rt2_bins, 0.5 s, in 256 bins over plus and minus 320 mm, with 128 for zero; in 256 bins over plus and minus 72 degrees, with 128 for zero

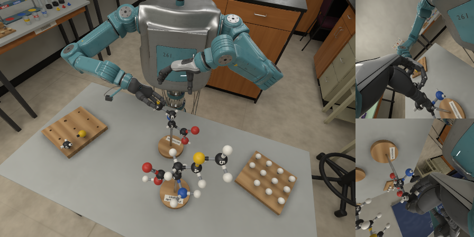R 463 -36 262, 67 74 -7, -65 54 -53, 29, tips 15 24 124, 24 68 126, 7 70 125. L 409 27 323, 7 -21 -98, 18 96 -19, 96, tips 15 12 123, 23 -105 124, 6 -106 125. Base. Camera 951 66 779, -64 -3 -77, -10 99 5

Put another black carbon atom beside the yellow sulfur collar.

0 128 128 128 128 128 128 152 128 125 128 128 131 128 128 131 128 136 127 124 120 118 126 0 128 128 128 128 128 128 128 128 128 128 128 128
